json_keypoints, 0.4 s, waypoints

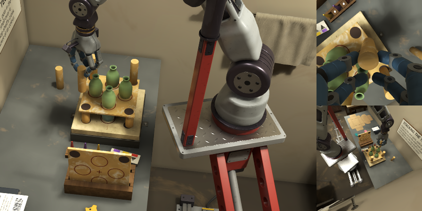R 502 434 1023, 1 1 -100, 81 59 1, 23, tips 19 -21 146, 18 19 147, -18 12 144, -18 -11 144. Base. Camera -679 616 2054, 66 -25 -70, -27 -96 9
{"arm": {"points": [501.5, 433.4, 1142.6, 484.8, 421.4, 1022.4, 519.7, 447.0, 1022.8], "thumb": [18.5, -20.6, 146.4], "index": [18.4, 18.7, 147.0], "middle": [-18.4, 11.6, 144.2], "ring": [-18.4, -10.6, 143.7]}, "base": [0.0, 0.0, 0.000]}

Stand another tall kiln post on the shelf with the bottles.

{"arm": {"points": [460.3, 425.2, 1115.8, 448.9, 417.5, 995.8, 471.7, 434.1, 995.9], "thumb": [18.5, -15.5, 145.4], "index": [18.4, 11.8, 144.7], "middle": [-18.4, 13.7, 144.8], "ring": [-18.4, -12.9, 144.4]}, "base": [-0.1, 0.0, 0.000]}
